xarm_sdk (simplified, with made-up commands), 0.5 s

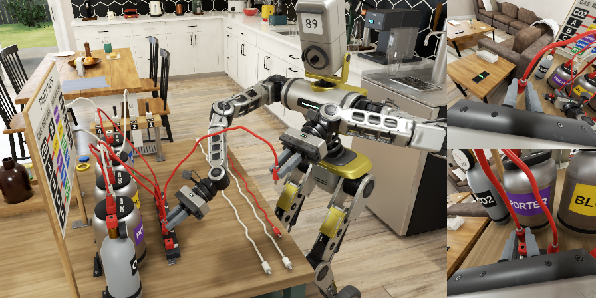R 712 -23 863, 91 -5 -42, -6 -100 0, 16. L 536 239 1092, 91 0 -42, 0 -100 0, 16. Base. Camera 1113 748 1535, -56 -70 -45, -77 63 -2
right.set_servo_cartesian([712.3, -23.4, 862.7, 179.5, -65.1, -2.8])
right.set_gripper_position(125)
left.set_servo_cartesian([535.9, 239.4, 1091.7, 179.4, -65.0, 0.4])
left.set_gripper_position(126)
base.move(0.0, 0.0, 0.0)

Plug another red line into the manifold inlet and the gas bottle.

right.set_servo_cartesian([712.2, -15.9, 845.5, 179.5, -65.1, -2.8])
right.set_gripper_position(1)
left.set_gripper_position(2)
